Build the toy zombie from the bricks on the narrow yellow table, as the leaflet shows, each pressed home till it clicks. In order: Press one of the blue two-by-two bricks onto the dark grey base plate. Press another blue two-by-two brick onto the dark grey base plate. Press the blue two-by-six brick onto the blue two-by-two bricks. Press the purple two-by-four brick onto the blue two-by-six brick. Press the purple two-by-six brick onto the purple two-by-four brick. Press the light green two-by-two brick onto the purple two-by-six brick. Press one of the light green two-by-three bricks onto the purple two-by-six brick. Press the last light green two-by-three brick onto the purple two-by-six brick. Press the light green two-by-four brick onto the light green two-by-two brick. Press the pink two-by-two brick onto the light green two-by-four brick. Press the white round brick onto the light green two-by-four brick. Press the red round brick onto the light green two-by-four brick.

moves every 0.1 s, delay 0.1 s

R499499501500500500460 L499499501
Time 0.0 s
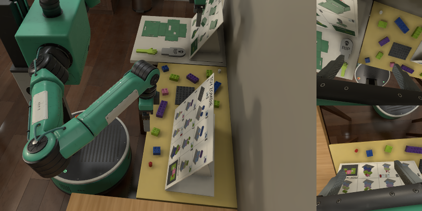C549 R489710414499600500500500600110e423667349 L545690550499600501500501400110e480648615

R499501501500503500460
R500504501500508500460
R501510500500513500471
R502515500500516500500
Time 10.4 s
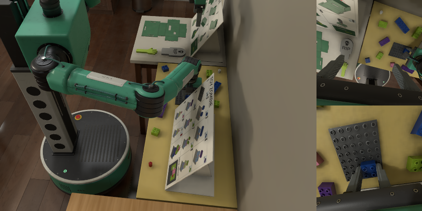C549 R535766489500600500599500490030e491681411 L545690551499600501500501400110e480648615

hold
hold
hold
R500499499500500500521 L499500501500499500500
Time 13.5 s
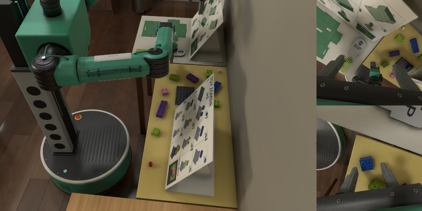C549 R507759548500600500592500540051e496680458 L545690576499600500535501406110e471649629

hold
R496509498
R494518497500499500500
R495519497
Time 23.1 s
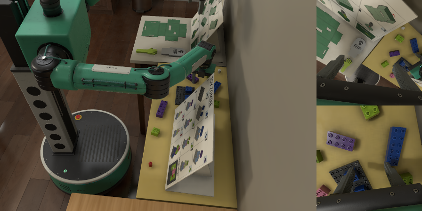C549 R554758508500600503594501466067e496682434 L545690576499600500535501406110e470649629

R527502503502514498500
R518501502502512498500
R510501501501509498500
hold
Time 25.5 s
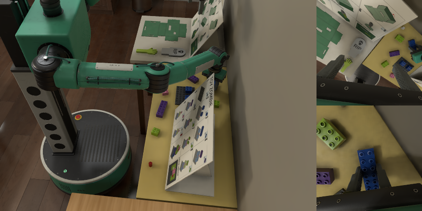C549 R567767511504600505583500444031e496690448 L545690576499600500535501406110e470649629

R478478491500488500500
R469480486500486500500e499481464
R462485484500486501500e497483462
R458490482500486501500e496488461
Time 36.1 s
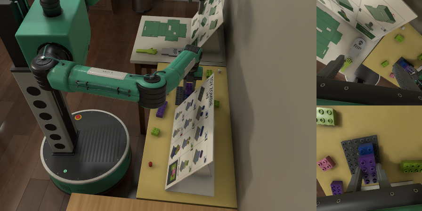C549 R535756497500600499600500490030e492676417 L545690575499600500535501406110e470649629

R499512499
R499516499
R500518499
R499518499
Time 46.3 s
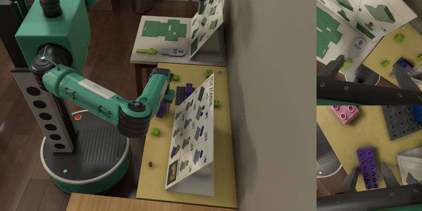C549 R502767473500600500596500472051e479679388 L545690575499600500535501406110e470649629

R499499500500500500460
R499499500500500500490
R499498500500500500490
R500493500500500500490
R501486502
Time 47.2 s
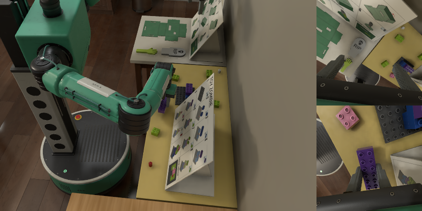C549 R505759475500600500597500474031e480675389 L544690575499600500535501406110e470649629

R530472521500495499500e513486524
R532477522500495499500e514490527
R535484524500495499500e515496530
R536491524500496500500e515501532
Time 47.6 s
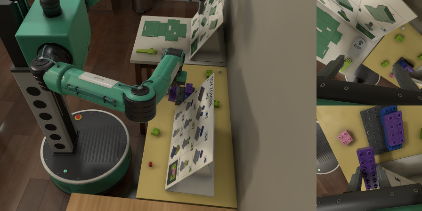C549 R517748484500600500598500481031e485669399 L545690575499600500535501406110e470649629

R534496523500496500500e514502533
R530500520500495499500
R521503514500496499500
R513505508501497499500
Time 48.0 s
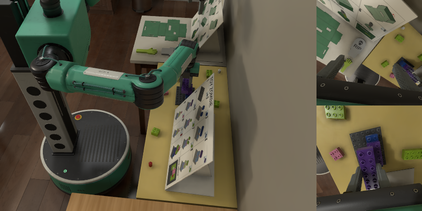C549 R532746494499600499599501487031e490670412 L545690576499600500535501406110e470649629

R506505503
R502503501
R500502500
hold
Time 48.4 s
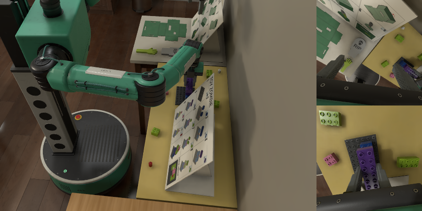C549 R536748496500600500599500490031e492672415 L545690575499600500535501406110e470649629

R498501499
hold
hold
hold
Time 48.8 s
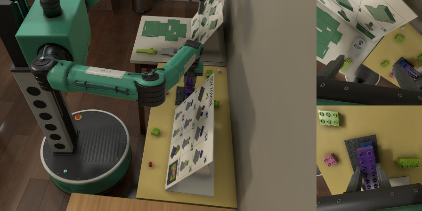C549 R535749496500600500599500490031e492672415 L545690575499600500535501406110e470649629

R499502499
R499504499
R500504500
R500503500
R499502499
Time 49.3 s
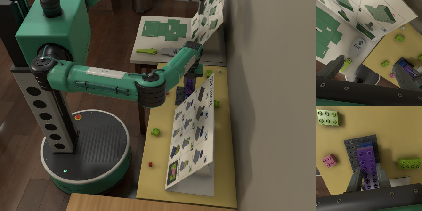C549 R535750496500600500599500490031e492673415 L545690575499600500535501406110e470649629

R499501499
R499501500
hold
R499501499
hold
R499502499
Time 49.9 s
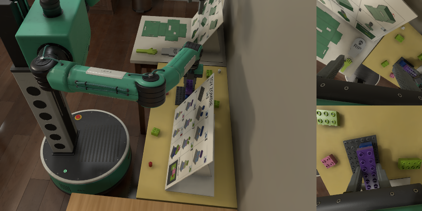C549 R536751496500600500599500490031e492673415 L545690575499600500535501406110e470649629

R499504499
R499508499
R499512499
R499515499
R499517499
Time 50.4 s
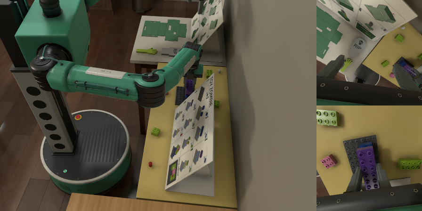C549 R535751496501600500599499490031e492674415 L544690575499600500535501406110e470649629

R499515499
R499514499
R499507499
R499500499
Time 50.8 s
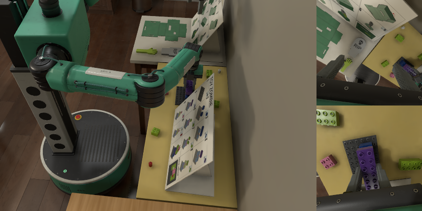C549 R535752496500600501599500490031e492674416 L544690575499600500535501406110e471649629

R499499499
hold
hold
hold
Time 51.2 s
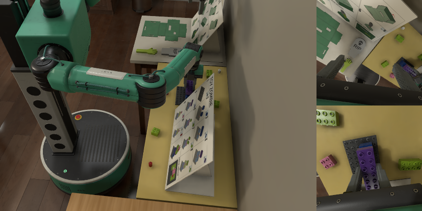C549 R536752496500600501599500490031e492674415 L545690575499600500535501406110e471649629

hold
R499499499500500500521
hold
hold
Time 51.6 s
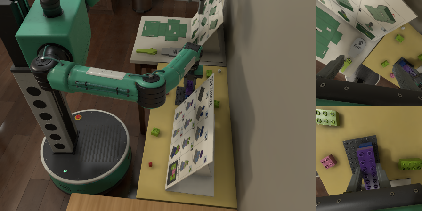C549 R536752496500600501599500490033e492674415 L545690576499600500535501406110e470649629

R499499500
R499495500
R499486500
R496479497
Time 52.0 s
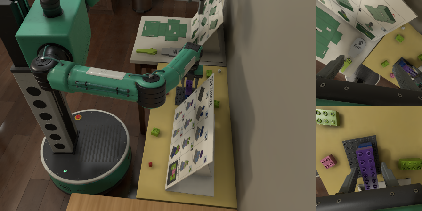C549 R535751496500600500599500490052e492674415 L545690575499600500535501406110e470649629

R490477492500502500500
R481482484500504500500
R470492473500505500500
R462503465500505500500
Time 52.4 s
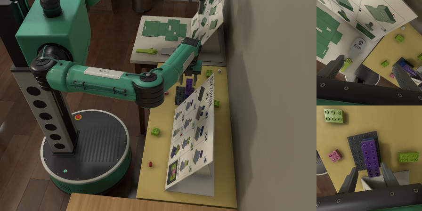C549 R532743493500600500599500487052e490669410 L545690576499600500535501406110e470649629

R459510462500506501500
R459514462500506501500e479502461
R459516463500506501500
R461516462500506500500
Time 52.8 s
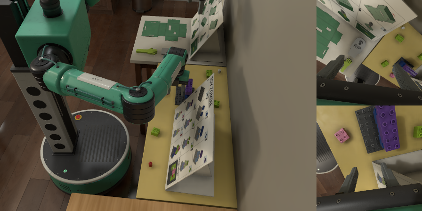C549 R516746478500600500598500479052e481669393 L545690575499600500535501406110e470649629

R465516459500506500500
R470516456500506501500
R474516453500506501500
R479515453500506501500e464508466
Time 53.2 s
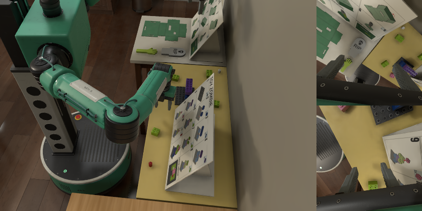C549 R502753461501600500596500471052e469672376 L544690575499600500535501406110e470649629

R485513457500506500500e466506471
R490510465500506500500e472504478
R493506476499505500500
R496503486499503500500
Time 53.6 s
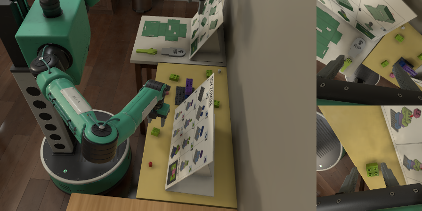C549 R495759443500600501593500462052e454675363 L544690575499600500535501406110e470649629

R498501494
R499500498500501500500
hold
hold
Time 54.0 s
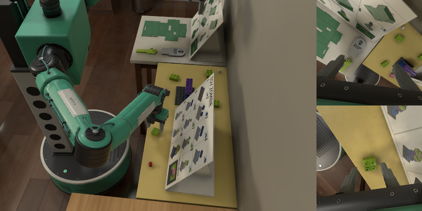C549 R494760439500600500591500460052e451675361 L545690575499600500535501406110e471649629

R499499501
hold
R500499502
hold
hold
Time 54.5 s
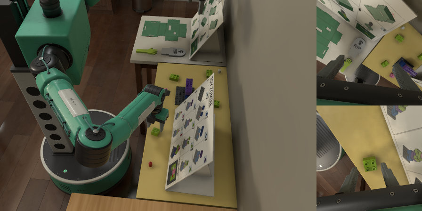C549 R495760440500600500591500459052e451675361 L545690575499600500535501406110e471649629

hold
R500508499500499500500
R501516498
R501518499
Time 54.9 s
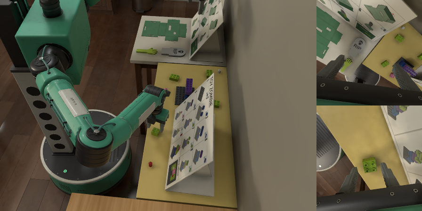C549 R495762439500600500592500460052e452676361 L544690575499600500535501406110e471649629

R500513500
R499507500
hold
hold
